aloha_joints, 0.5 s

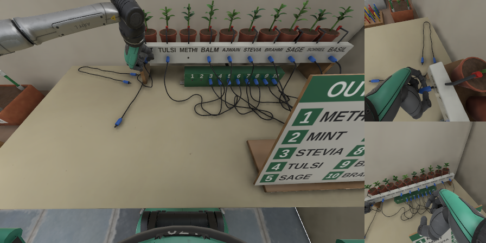R joints 97 82 -19 119 -75 107 -90, 365 -289 426, 21 61 -76, 83 -52 -20, 14, tips 17 26 106, 17 68 108, 6 43 74, -10 41 66, -22 39 60. L joints 108 35 -92 86 -110 86 -22, 659 140 126, 48 -42 -77, 0 -88 48, 2, tips 18 -35 105, 21 -58 108, 6 -45 63, -10 -43 56, -22 -42 51. Torso joints 177. Base. Head 0 43. Camera 171 0 409, 57 0 -82, 0 -100 0
[1.879, 0.612, -1.609, 1.509, -1.923, 1.501, -0.391, 0.02, 0.018, -0.035, 0.105, 0.021, -0.058, 0.108, 0.006, -0.045, 0.063, -0.010, -0.043, 0.056, -0.022, -0.042, 0.051, 1.686, 1.430, -0.338, 2.077, -1.312, 1.867, -1.564, 0.15, 0.017, 0.026, 0.106, 0.017, 0.068, 0.108, 0.006, 0.043, 0.074, -0.010, 0.041, 0.066, -0.022, 0.039, 0.060, 0.177, 0.000, 0.000, 0.000, 0.001, 0.750]

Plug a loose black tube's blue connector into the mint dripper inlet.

[1.876, 0.571, -1.606, 1.434, -1.923, 1.487, -0.425, 0.00, 0.021, -0.055, 0.092, 0.023, -0.035, 0.092, 0.006, -0.045, 0.062, -0.010, -0.044, 0.055, -0.022, -0.041, 0.052, 1.684, 1.430, -0.340, 2.075, -1.315, 1.865, -1.566, 0.15, 0.017, 0.027, 0.105, 0.017, 0.068, 0.108, 0.006, 0.043, 0.074, -0.010, 0.040, 0.065, -0.021, 0.039, 0.060, 0.177, 0.000, 0.000, 0.000, 0.000, 0.749]
